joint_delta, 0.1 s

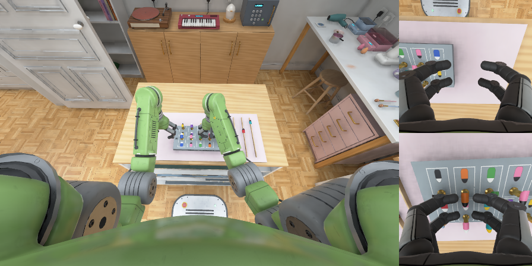R joints -20 -6 50 65 124 144 55, 472 -48 58, -4 0 -100, 1 100 0, 22, tips 19 -19 130, 18 19 131, -18 19 131, -18 -19 131. L joints -1 -25 74 64 106 164 17, 436 192 111, -8 0 -100, 0 100 0, 49, tips 18 33 132, 18 -32 131, -18 -33 132, -18 32 132. Torso joints 743. Base. Camera 99 2 752, 48 1 -87, 2 -100 0

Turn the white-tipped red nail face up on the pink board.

R500499505498496505496500t500500500i500500500m500500500r500500500 L500500500500500500500501t500500500i500500500m500500500r500500500 B500500500
